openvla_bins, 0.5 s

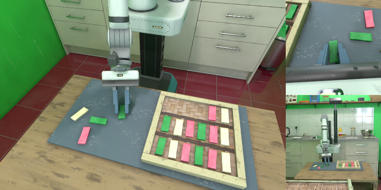R -66 46 555, 2 100 5, -100 2 2, 21. Camera 1242, -2 -68 -73

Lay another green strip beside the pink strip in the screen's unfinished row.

166 104 101 128 135 136 40
